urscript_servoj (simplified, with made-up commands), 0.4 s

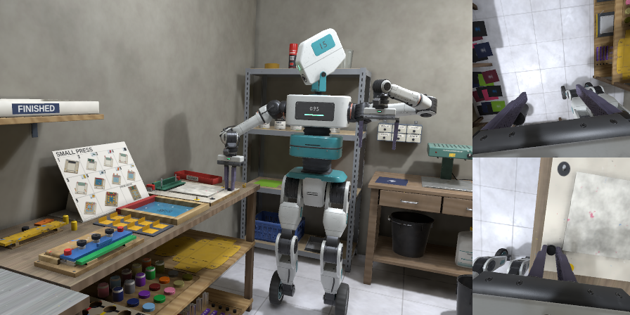R joints 20 56 -26 108 -121 97 31, 400 -362 815, 1 0 -100, -3 -100 0, 23. L joints 112 70 -91 114 -75 105 -134, 380 330 1079, 0 0 -100, 0 -100 0, 128. Torso joints 386. Base. Camera 2196 400 1275, -92 -37 -15, -38 92 3
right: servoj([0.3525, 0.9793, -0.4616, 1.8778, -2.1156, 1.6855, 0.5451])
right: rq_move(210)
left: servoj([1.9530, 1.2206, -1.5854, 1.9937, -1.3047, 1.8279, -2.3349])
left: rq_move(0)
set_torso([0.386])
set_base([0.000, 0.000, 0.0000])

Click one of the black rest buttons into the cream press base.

right: servoj([0.3636, 0.9881, -0.4530, 1.8858, -2.1017, 1.7024, 0.5491])
right: rq_move(184)
left: servoj([1.9524, 1.2215, -1.5855, 1.9952, -1.3051, 1.8272, -2.3343])
